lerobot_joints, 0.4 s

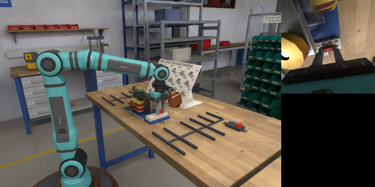R joints 41 -7 110 0 77 64, 454 -335 50, 0 0 -100, 97 -25 0, 31. Base. Camera -372 -957 495, 69 65 -31, 67 -74 -3
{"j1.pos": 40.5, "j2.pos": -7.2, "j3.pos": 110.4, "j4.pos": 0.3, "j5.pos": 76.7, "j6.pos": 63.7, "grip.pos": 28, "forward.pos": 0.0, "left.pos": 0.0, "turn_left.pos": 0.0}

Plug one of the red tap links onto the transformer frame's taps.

{"j1.pos": 40.5, "j2.pos": -7.2, "j3.pos": 110.4, "j4.pos": 0.2, "j5.pos": 76.7, "j6.pos": 63.7, "grip.pos": 38, "forward.pos": 0.0, "left.pos": -0.1, "turn_left.pos": 0.0}
